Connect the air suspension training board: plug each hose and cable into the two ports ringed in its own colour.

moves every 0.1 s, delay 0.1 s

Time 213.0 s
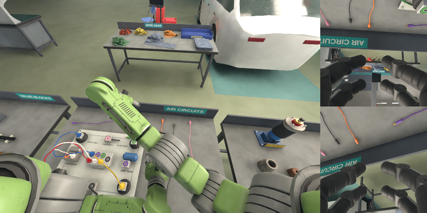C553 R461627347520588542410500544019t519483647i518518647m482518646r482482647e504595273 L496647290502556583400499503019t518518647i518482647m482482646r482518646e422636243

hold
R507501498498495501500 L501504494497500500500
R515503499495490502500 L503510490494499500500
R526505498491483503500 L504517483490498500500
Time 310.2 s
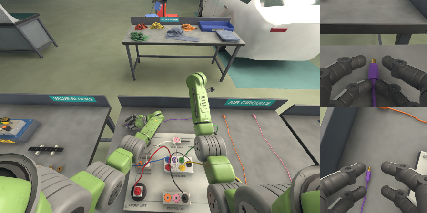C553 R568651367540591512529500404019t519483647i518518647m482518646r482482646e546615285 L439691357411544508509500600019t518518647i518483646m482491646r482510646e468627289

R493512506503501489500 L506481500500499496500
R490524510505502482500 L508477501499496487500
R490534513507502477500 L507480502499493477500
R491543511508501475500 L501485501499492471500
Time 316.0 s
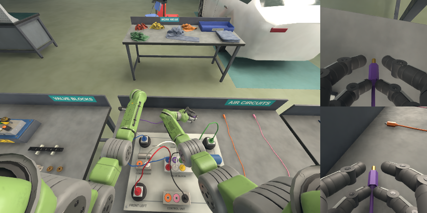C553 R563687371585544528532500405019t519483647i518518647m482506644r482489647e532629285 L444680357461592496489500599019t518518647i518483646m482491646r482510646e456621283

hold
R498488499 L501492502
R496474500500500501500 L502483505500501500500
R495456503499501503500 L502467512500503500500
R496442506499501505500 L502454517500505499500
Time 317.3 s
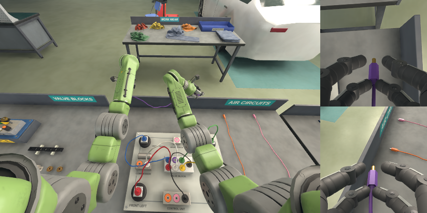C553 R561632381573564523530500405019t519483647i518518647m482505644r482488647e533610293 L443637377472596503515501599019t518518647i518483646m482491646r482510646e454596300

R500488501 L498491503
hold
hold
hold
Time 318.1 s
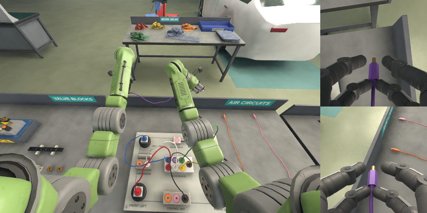C553 R561626383571567522530500405019t519483647i518518647m482505644r482488647e534605296 L442632380476597504520501598019t518518647i518483646m482491646r482510646e453593302

L502499498
hold
hold
L500499499
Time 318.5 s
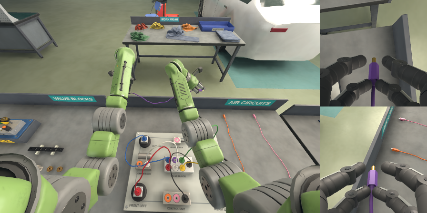C553 R561626383571567522530500405019t519483647i518518647m482505644r482488647e534605296 L443632380476597504520500598019t518518647i518483646m482491646r482510646e453593302

R501497499 L500497499
R501490499e500491503 L500490499e500494503
R500482498e500485503 L500482498e500487503
R500479498e500482503 L500479498e500483502
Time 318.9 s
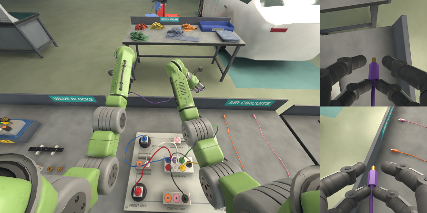C553 R561625383571567522530500405019t519483647i518518647m482505644r482488647e534606296 L443631380476597505520500598019t518518647i518483646m482491646r482510646e453593302

R500482498e500483503 L500482498e500483502
R501484498e500484503 L501484498e500484502
R501489499e501485501 L501488499e500487502
Re501490501 Le500493501
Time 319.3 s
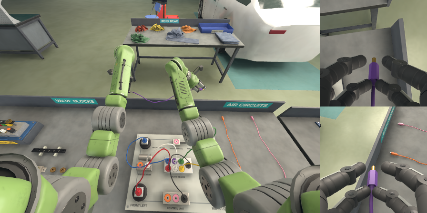C553 R561624383571567522530500405019t519483647i518518647m482505644r482488647e533605297 L443630380476597505520500598019t518518647i518483646m482491646r482510646e453593303

hold
L500500498
hold
R500498498
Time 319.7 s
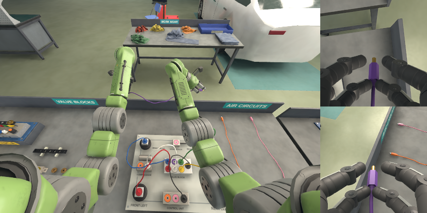C553 R561625383571567522530500405019t519483647i518518647m482505644r482488647e534605296 L443632380476597504520500598019t518518647i518483646m482491646r482510646e453593302

hold
B493498496
B480495489
B466491481
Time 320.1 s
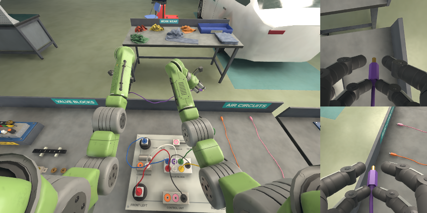C553 R561625382571567522530500405019t519483647i518518647m482505644r482488647e534605295 L443632379476597504520501598019t518518647i518483646m482491646r482510646e453593301

B454488475
B445486470
B440485467
B440485467
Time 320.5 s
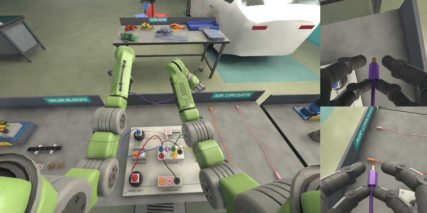C553 R561625381571567522530500405019t519483647i518518647m482505644r482488647e532605298 L443631378476597505520500598019t518518647i518483646m482491646r482510646e451593303

B444486469
B451488473
B462490478
B474493485
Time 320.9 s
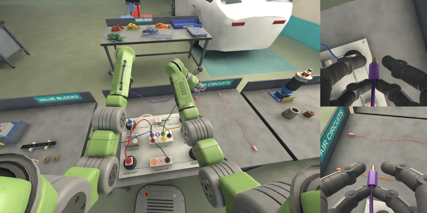C552 R561625384571567523530500405019t519483647i518518647m482505644r482488647e532605300 L443631381476597505520500598019t518518647i518483646m482491646r482510646e451593306

hold
hold
hold
hold
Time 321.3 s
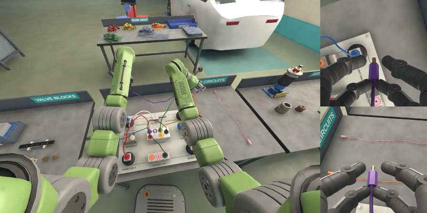C552 R561625384571567523530500405019t519483647i518518647m482505644r482488647e533605298 L443631381476597505520500598019t518518647i518483646m482491646r482510646e453593304

hold
hold
hold
hold
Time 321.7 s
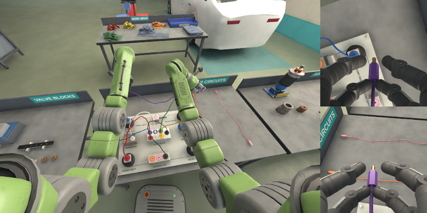C553 R561625382571567522530500405019t519483647i518518647m482505644r482488647e534605296 L443631379476597505520500598019t518518647i518483646m482491646r482510646e453593302

hold
hold
hold
hold
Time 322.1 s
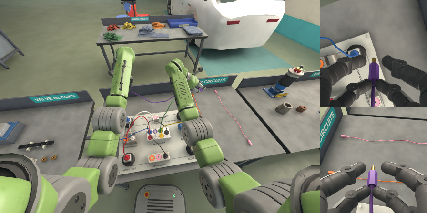C553 R561625383571567522530500405019t519483647i518518647m482505644r482488647e534605296 L443632380476597504520501598019t518518647i518483646m482491646r482510646e453593302

hold
hold
R499500492499502504500 L507498494500500499500
R498503486498504510500 L515499491500501497500
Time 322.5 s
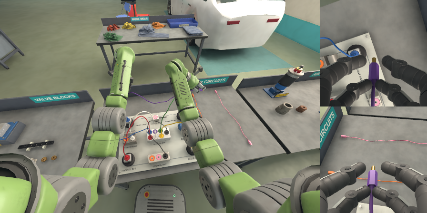C553 R561625382570568522530500405019t519483647i518518647m482505644r482488647e534605296 L443631379476597505520500598019t518518647i518483646m482491646r482510646e453593303

R496507477496506517500 L527499486499502495500
R496510468495508522500 L535498482498502493500
R495512464495508525500 L540497479498503492500
R495514463496508526500 L541498479498503491500
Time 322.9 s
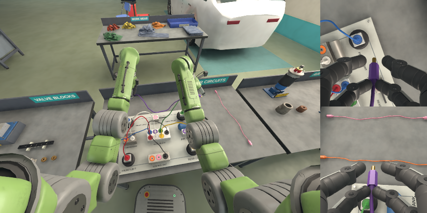C553 R558629372553584513521502402019t519483647i518518647m482505644r482488647e537603293 L455631373484599503523500597019t518518647i518483646m482491646r482510646e456592298

R494517464496508527500 L541499480498503491500
R494520464497508527500 L539500481498503491500
R493525465497506527500 L539501481498504491500
R493529467498505527500 L540502481497504491500
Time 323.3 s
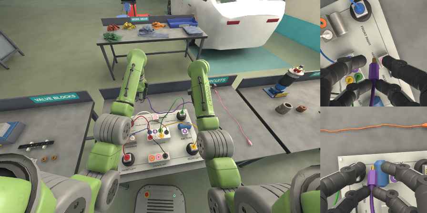C553 R555637358519598506510504401019t519483647i518518647m482505644r482488647e545602283 L472631366496600502528499596019t518518647i518483646m482491646r482510646e459591292

R494535470498503526500 L540502483497504491500
R494541474498500525500 L538504485497505490500
R495548479498497522500 L535506488497506490500
R496552483499496519500 L529508492496506491500
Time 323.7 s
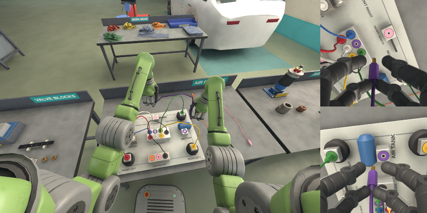C553 R551653346483598504506505400019t519483647i518518647m482505644r482488647e551608271 L489633359509600497534499594019t518518647i518483646m482491646r482510646e462590289

R497552487499495516500 L520507496497505493500
R497547490499496513500 L511505498498503495500
R498535493499497509500
R498522496
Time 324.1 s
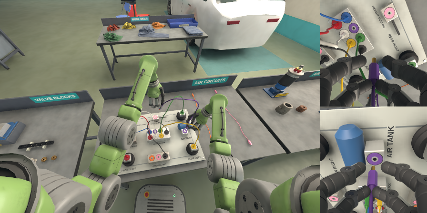C553 R549673341462592500511505401019t519483647i518518647m482505644r482488647e554618266 L497636357517598493540500592019t518518647i518483646m482491646r482510646e464591290

R499510497 L499499498
R499502498501500500500
hold
hold
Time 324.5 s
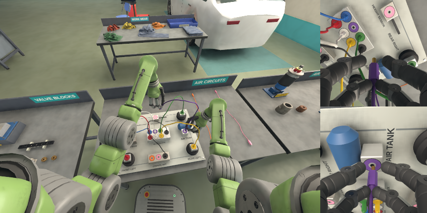C553 R549678341460591500512505401019t519483647i518518647m482505644r482488647e555621266 L497635357518598493540500592019t518518647i518483646m482491646r482510646e464591290

hold
hold
hold
L498499499
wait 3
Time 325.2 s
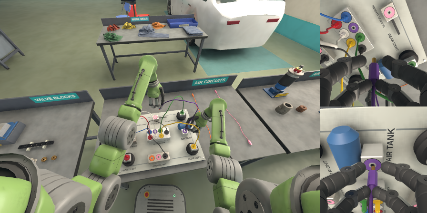C553 R549677341460592500512505401019t519483647i518518647m482505644r482488647e555621266 L497635358518598493540500592019t518518647i518483646m482491646r482510646e464591290

R498501500
R497503501
R497505500
R498506499
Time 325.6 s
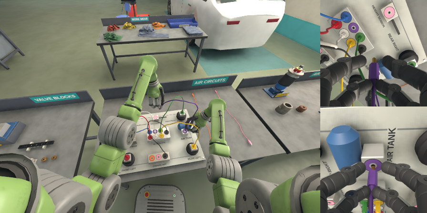C553 R548679341460592500512505401019t519483647i518518647m482505644r482488647e555622266 L497635358518598493540500592019t518518647i518483646m482491646r482510646e464591290

R498507499497500500500
R498509499495500500500
R498515498496500499500m500497498
R497521496m500496497
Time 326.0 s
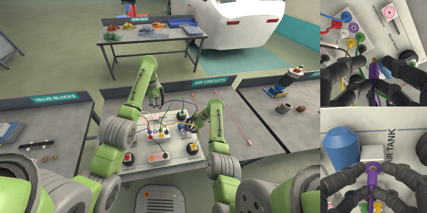C552 R548681342459591496512501401019t519483647i518518647m482505644r482487647e555622269 L497635358518598493540500592019t518518647i518483646m482491646r482510646e464591290

R497521494m500494497
R497520494m500491498
Rm500487499 L500500500
R498518494497500499500m500488500
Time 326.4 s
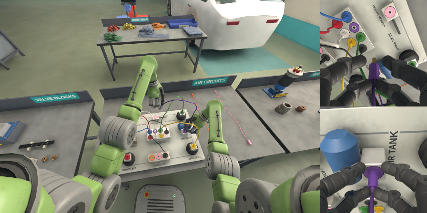C552 R548684343459591498512503401019t519483647i518518647m482506642r482488645e555623270 L497636358518598493540499592019t518518647i518483646m482491646r482510646e464592292

hold
hold
R497519495
hold
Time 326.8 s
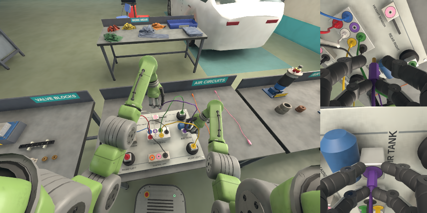C552 R548684343458591497512503401019t519483647i518518647m482505642r482487646e556623271 L497635358518598493540499592019t518518647i518483646m482491646r482510646e464592292

hold
hold
hold
R498512496
R499506497
